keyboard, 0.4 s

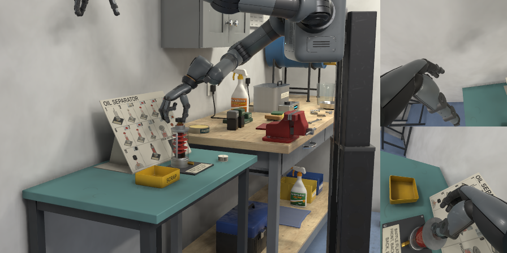R -55 307 1909, -1 100 -1, -96 -1 -30, 43, tips 24 18 123, 26 78 125, 6 77 124, -13 40 66. L -298 -78 1688, 0 100 -1, 100 0 -2, 96, tips 17 13 122, 29 -106 123, 6 -107 125, -18 -107 121. Base. Camera 502, 0 17 98, 100 0 0

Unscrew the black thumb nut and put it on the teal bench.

R> a10 w21 z9 thumb -5 -2 0 L> w1 B 0 0 -0.2
